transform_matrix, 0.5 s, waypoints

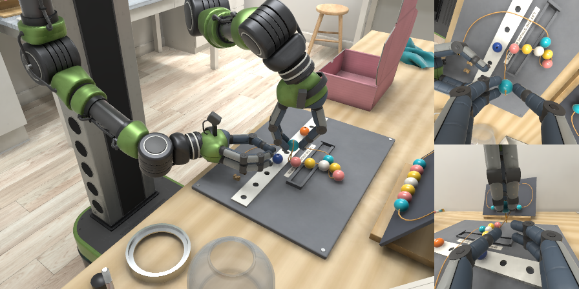R 551 -77 67, 94 34 0, 34 -94 0, 14, tips 0 -16 146, 12 15 146, -12 15 146. L 601 -58 110, 0 0 -100, 91 42 0, 17, tips 0 17 145, 12 -16 146, -12 -16 147. Base. Camera 824 -615 523, -49 65 -59, 80 60 0
right matrix: 0.001 0.344 0.939 0.551 0.000 -0.939 0.344 -0.077 1.000 0.000 -0.001 0.067; gripper: 0.014; thumb: 0.000 -0.016 0.146; index: 0.012 0.015 0.146; middle: -0.012 0.015 0.146
left matrix: -0.425 0.905 0.003 0.601 0.905 0.425 0.004 -0.058 0.002 0.004 -1.000 0.110; gripper: 0.017; thumb: 0.000 0.017 0.145; index: 0.012 -0.016 0.146; middle: -0.012 -0.016 0.147
base: 0.000 0.000 0.000

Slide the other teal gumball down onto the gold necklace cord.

right matrix: -0.002 0.372 0.928 0.526 0.006 -0.928 0.372 -0.052 1.000 0.007 -0.001 0.068; gripper: 0.015
left matrix: -0.442 0.897 0.006 0.603 0.897 0.442 -0.002 -0.021 -0.004 0.005 -1.000 0.104; gripper: 0.002; thumb: 0.000 0.014 0.144; index: 0.012 -0.014 0.145; middle: -0.012 -0.012 0.146
